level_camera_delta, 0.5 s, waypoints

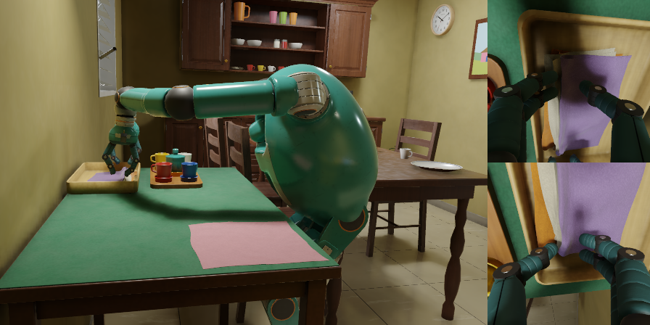R -433 263 1457, -10 100 -2, -97 -10 -24, 27, tips 0 -23 145, 12 21 146, -12 21 147. L -393 266 1282, -10 99 -3, -97 -10 -24, 27, tips 0 22 146, 12 -22 147, -12 -21 146. Base. Camera 1105, 1 17 98, 100 -4 0

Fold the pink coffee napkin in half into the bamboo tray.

R501452500501500497501t500500500i500500500m500501500 L501453500501500497500t500500500i500499500m500500500 B500500500
